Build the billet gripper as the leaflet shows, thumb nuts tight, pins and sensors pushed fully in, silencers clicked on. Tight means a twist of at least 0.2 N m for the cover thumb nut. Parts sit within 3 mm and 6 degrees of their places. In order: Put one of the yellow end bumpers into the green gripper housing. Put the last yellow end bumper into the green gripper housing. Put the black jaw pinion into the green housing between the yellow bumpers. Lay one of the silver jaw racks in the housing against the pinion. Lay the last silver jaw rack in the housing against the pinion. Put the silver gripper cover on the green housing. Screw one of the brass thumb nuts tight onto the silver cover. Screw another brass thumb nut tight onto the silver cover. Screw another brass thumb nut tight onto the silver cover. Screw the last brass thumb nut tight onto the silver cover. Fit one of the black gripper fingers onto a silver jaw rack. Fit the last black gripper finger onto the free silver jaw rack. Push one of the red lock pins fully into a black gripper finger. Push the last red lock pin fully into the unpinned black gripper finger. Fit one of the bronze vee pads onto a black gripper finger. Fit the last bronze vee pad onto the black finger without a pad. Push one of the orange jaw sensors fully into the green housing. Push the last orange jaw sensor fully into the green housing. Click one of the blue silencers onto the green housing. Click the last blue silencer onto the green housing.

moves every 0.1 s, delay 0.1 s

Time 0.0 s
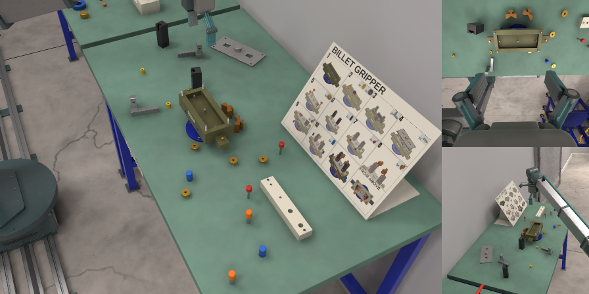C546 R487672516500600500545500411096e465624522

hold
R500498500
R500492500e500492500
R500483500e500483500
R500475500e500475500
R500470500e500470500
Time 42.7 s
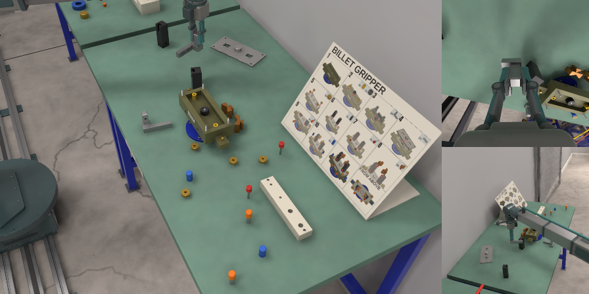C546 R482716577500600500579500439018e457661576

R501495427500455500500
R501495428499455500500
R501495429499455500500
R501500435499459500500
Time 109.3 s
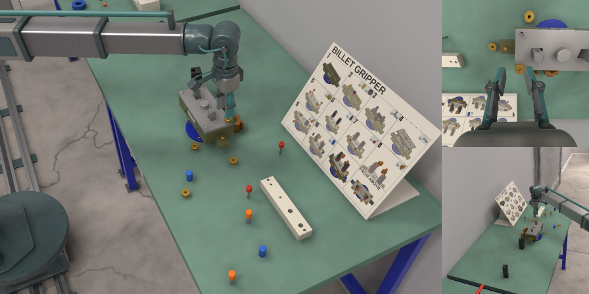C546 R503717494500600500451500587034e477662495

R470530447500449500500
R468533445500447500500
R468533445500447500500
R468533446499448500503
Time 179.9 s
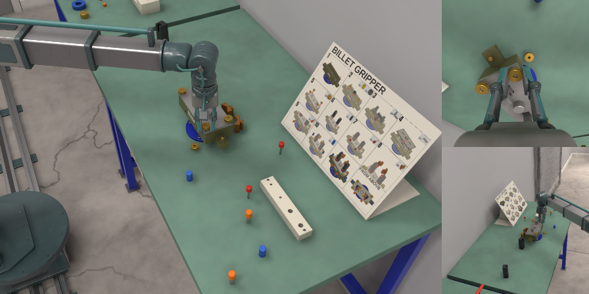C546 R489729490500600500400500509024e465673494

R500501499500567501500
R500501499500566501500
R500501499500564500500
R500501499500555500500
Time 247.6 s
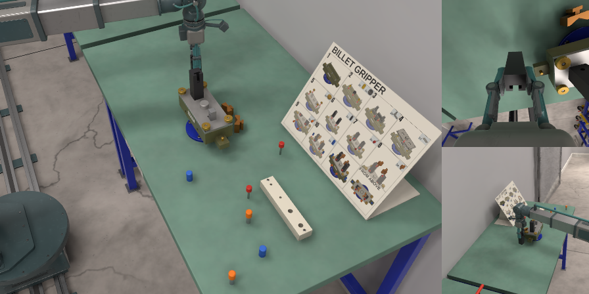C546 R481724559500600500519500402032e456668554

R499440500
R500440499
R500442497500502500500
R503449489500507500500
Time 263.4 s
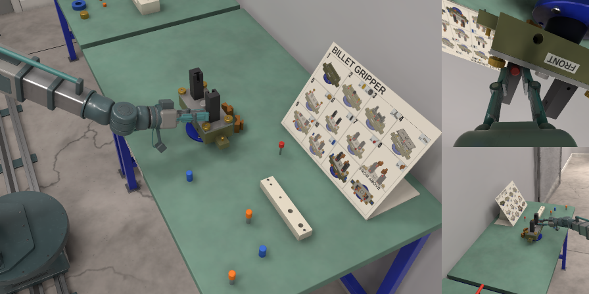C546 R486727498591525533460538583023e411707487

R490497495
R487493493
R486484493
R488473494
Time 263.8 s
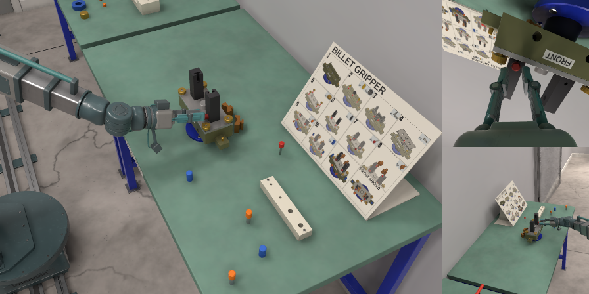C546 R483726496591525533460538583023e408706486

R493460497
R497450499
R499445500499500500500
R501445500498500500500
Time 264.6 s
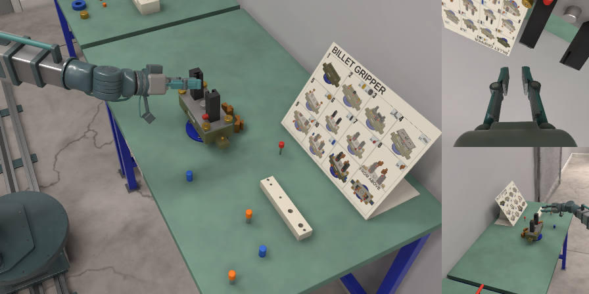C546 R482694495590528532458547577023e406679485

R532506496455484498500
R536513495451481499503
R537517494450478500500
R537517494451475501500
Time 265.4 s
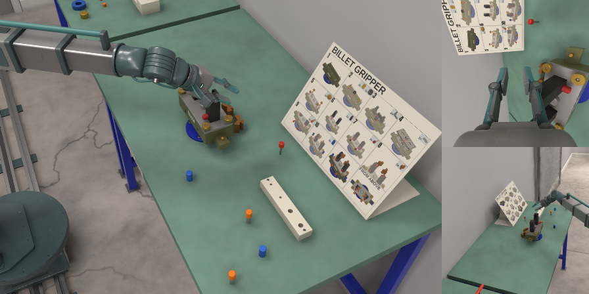C546 R507703491572564524445575465026e439668483

R536517494464468509500
R536517493467468510500
R537517494470468511500
R537517494473467511503
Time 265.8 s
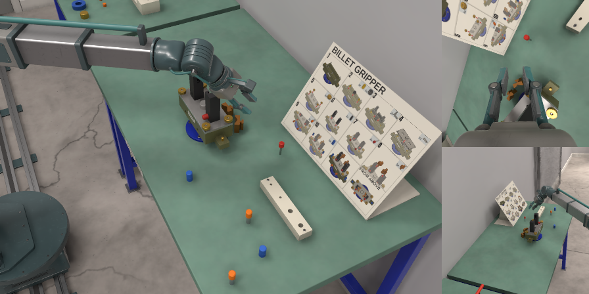C546 R520709488555582517462543418026e462665484

R536517494476467512500
R536517494478467512500
R533519495482470511500
R529523496485474510500
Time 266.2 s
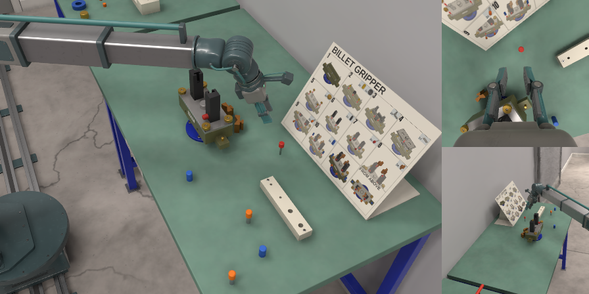C546 R533715486536593510497512401029e485664485

R521529496490481507500
R514534497493487505500
R507537499
R503535500499497501500
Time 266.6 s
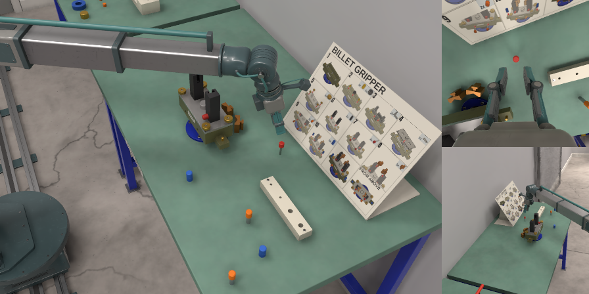C546 R541726485526597505519500402029e501670486

R501527500
R500519500
R500510500
hold
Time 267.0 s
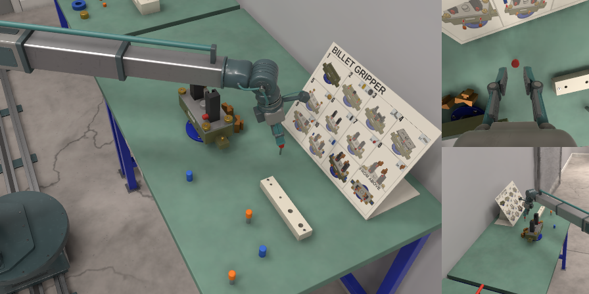C546 R541736485525597506521500402029e502680486

hold
hold
R501506500
R503513501
R504518501
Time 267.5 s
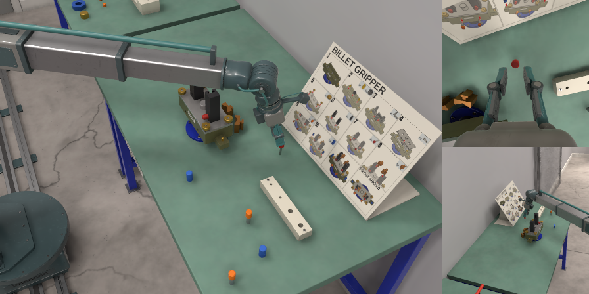C546 R541737485525597506521500402029e502681486

R504518501
R502511501
R501505500
hold
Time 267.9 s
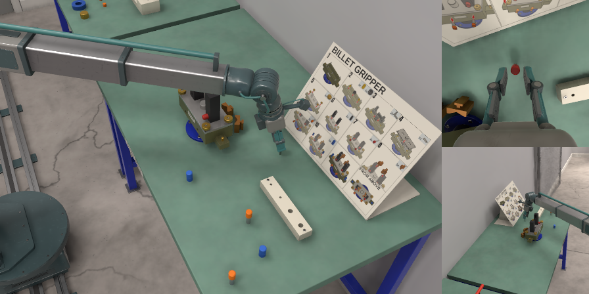C546 R543743485525597506521500402029e504686486

R500501500500500500479
R500500500
hold
hold
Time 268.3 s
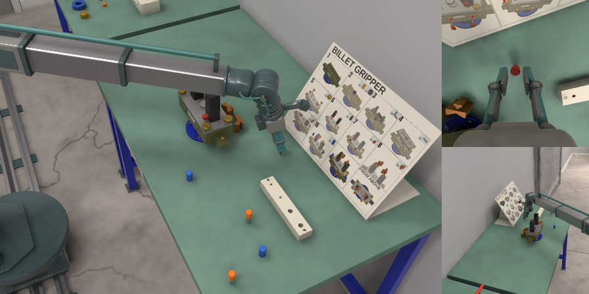C546 R543743485525597506521500402027e504687486

hold
hold
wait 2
R500495500
R500487500
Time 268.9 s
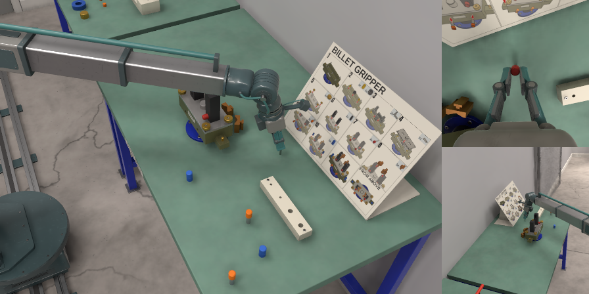C546 R543743485525597506521500402015e504687486

R500474500
R500463500
R500452500
R500447500
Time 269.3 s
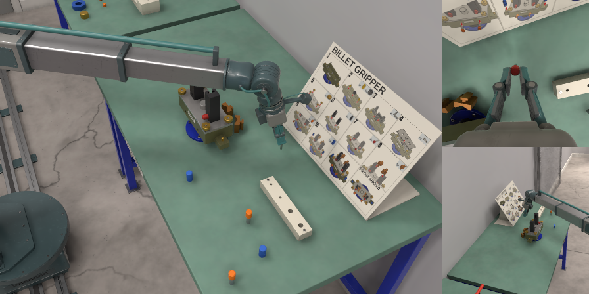C546 R543735485525597506521500402015e504680486

R499444501500501500500
R497446501501503499500
R491453504504508498500
R484462506507515497500
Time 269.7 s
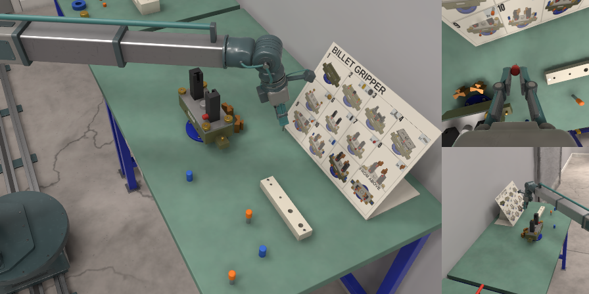C546 R542718485525597505520500402015e503662486

R474473509512523495500
R466483512517530494500
R461489514521534493500
R459491515524536494500
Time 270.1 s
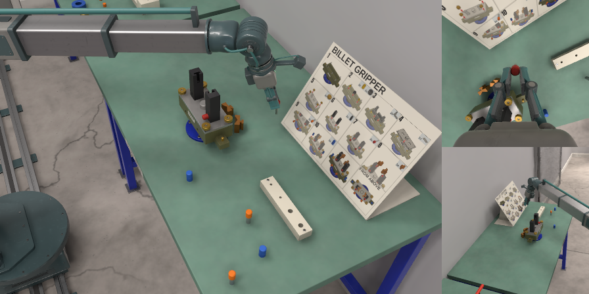C546 R534704488533594510494513401015e491654487

R458492515527537494500
R458492516529537495500
R458492516532536496500
R458492516534535498500
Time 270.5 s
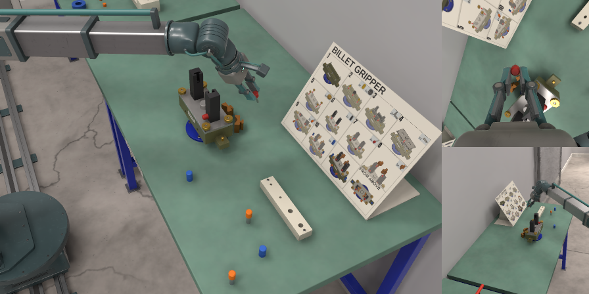C546 R519701494548585521454544423015e468655487

R458492515536535499500
R458492515538534500500
R458492515541533502500
R458492515543532503500
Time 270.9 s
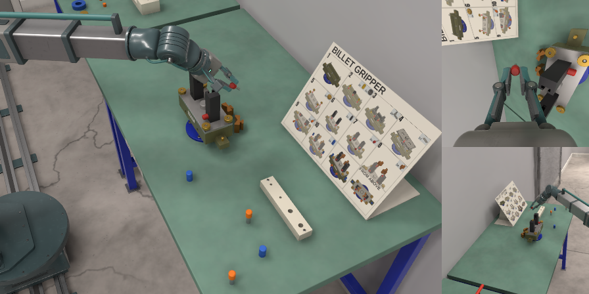C546 R504698500562572531432569475015e445660488

R458492515545530505500
R458492515546529507500
R458492515548527509500
R458492515549525510500
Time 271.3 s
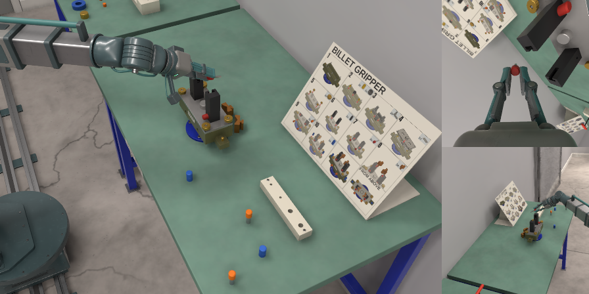C546 R491696505572557540431564532015e423666489

R457492516551522512500
R458492515551520513500
R460496514548517513500
R465502512543514513500
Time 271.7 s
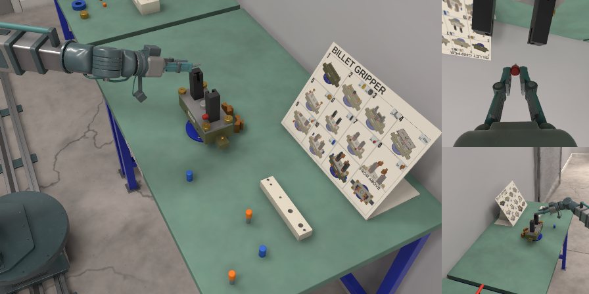C546 R473692511580537547445511583015e404672491

R473512509533509510500
R482524506523506507500
R491535504513503504500
R496543502
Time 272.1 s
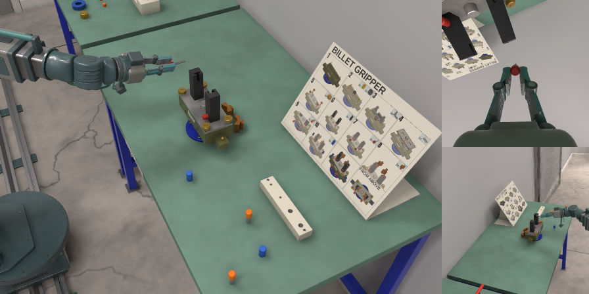C546 R463694515583526550458469585015e392680494

R499547501
R500548500
R501547500
R502544501
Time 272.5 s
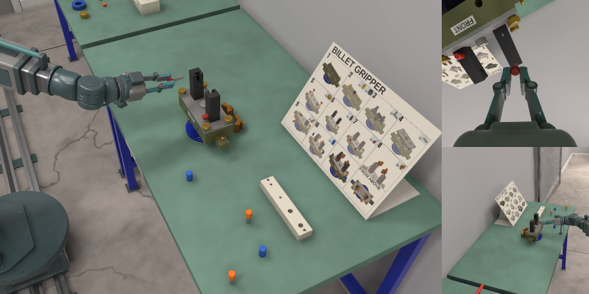C546 R462712516583523551460461583015e391694494

R504536503
R507527504
R508515504
R507507503
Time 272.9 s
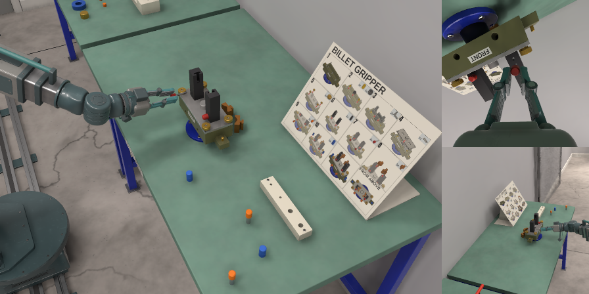C546 R463725516583523550460462583015e393705494

hold
hold
hold
R501500500
R503500501
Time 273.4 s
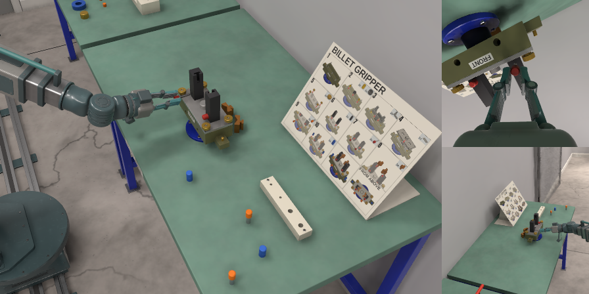C546 R465728517583524550460462583015e395706495

R505499502500500501500
R506499502
R506500503
R506500503
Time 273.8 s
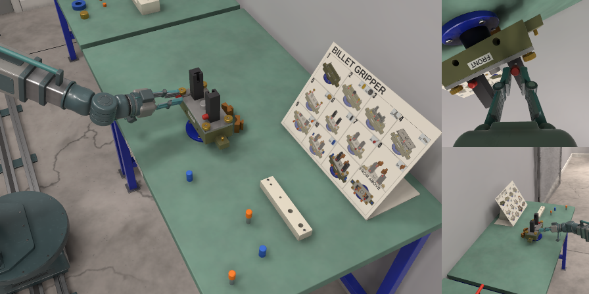C546 R467727518583525550461461583015e396706495

R506500503
R506500503
R506500503
R506500503
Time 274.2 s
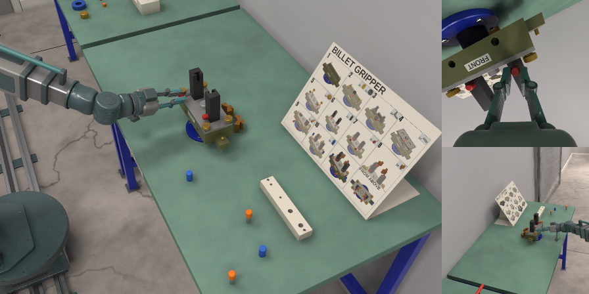C546 R469727519583525550461461583015e398706496

R506500503
R506500503
R506500503
R506500503
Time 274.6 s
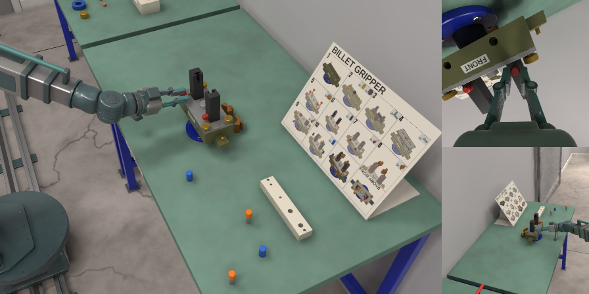C546 R471727520583525550461461583015e400706497

R506500503
R506500503
R506500503
R506500503
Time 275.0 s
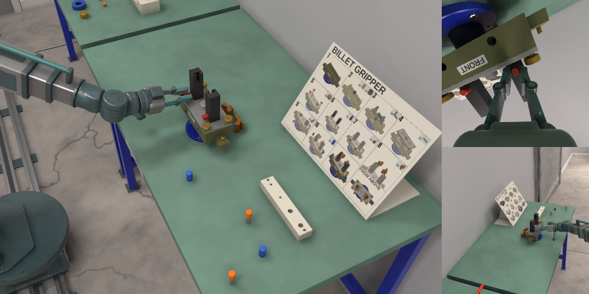C546 R473727521583525550461461583015e403706498

R506500503
hold
hold
R501500500
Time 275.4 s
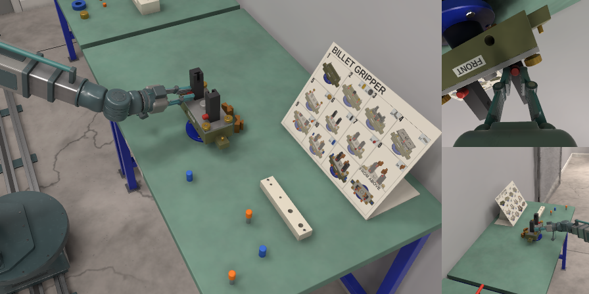C546 R475727522583525550461461583015e404706498

hold
hold
R501500500500500500510
R501500500500500500508
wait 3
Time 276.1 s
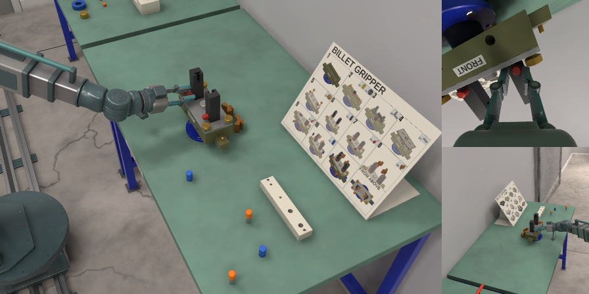C546 R475727522583525550461461583023e405706498

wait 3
R497500499
R494500498
R490497495
R487493493
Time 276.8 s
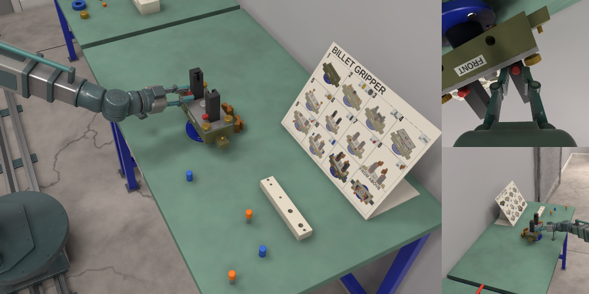C546 R474727521583525550461461583023e404706498

R487482493
R489471495
R493458497
R496449498
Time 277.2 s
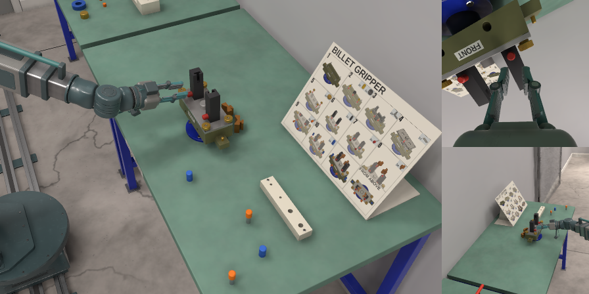C546 R469720519583525550461461583023e399701496

R499444499499500499500
R501444500498499499500
R504451500493498497500
R508460500486495496504
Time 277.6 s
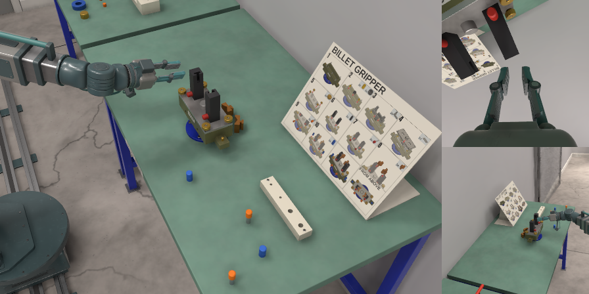C546 R469703519582526550460463584023e398685496

R514475499474490493500
R520489499463485490508
R524500499456480489500
R526506499452475490503
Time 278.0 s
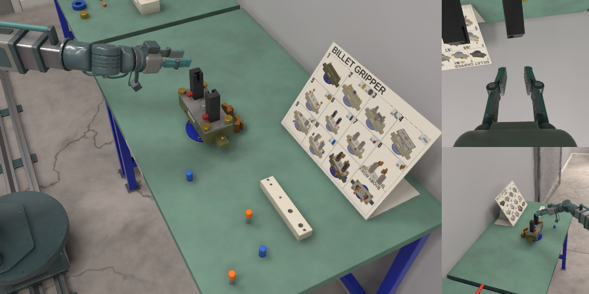C546 R474692519578537550447498585031e404673496

R527508498451471492500
R527508498452468495504
R526509497455466498500
R526508497458464501503
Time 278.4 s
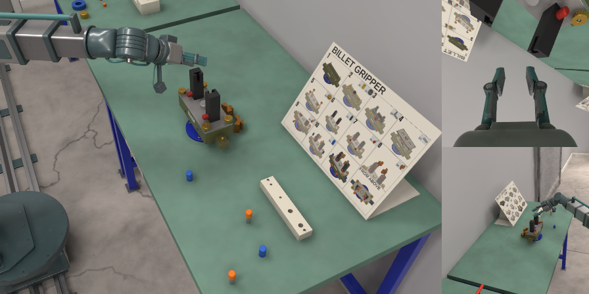C546 R484695518564561547423545546038e421664496

R526509498461461504500
R526508498465460507504
R525508498469459509500
R525507497472460511503
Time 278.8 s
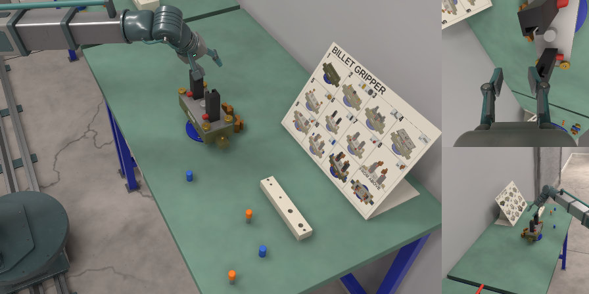C546 R493698517539584537414548481045e443654499

R525507497476460512500
R526507498480460514503
R526507497484461515500
R526507497486462515504
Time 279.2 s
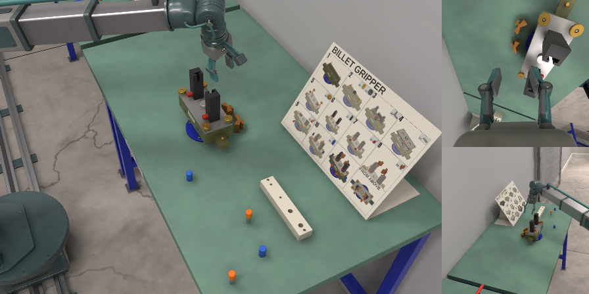C546 R501700516513596524428526435050e469649504

R526507497490463514500
R525507498493464513500
R523511498496468512500
R519518498497474510503
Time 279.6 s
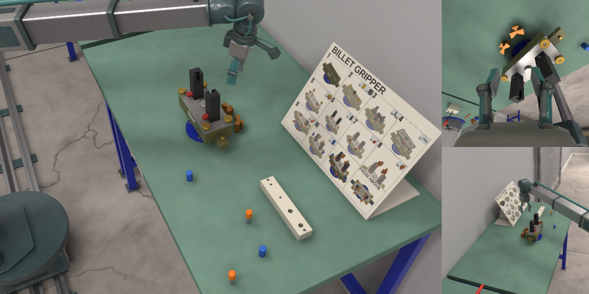C546 R512703515484598509469503405054e493650510

R513527499498482507500
R508535500499489504500
R504542500500494502500
R502546500
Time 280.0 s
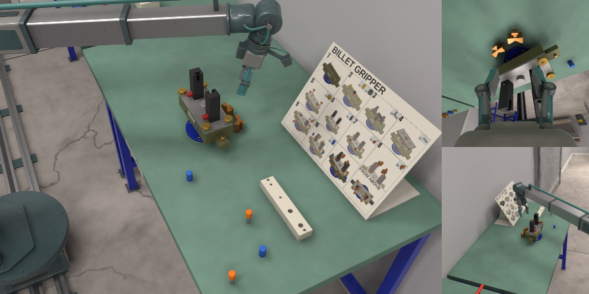C546 R516711514475597503489500401057e505658514

R501549500
R500548500
R500545500
R500539500
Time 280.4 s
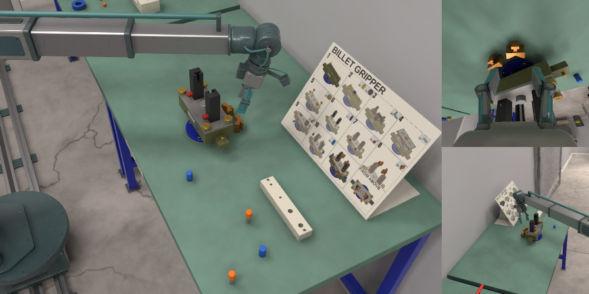C546 R517731514474597502491500400057e506674514

R500530500
R500520500
R500511500
hold
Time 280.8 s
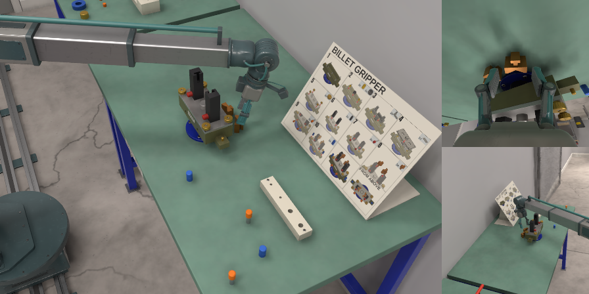C546 R517741514474597502491500400057e506685514

hold
hold
R498503500
R497508500
R496515500
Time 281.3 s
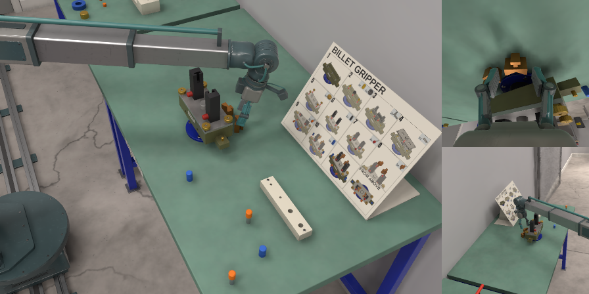C546 R516742514474597502491500400057e506686514

R495520500
R495519500
R496515500
R498508500
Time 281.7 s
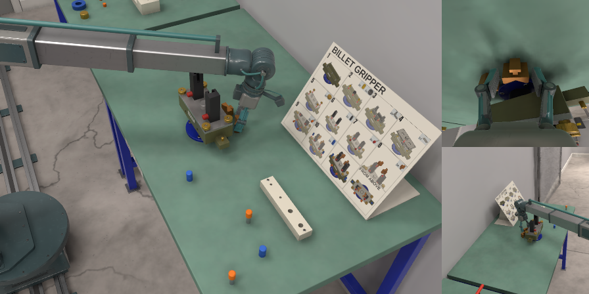C546 R515749514474597502491500400057e504691514

hold
hold
R499500500500500500477
hold
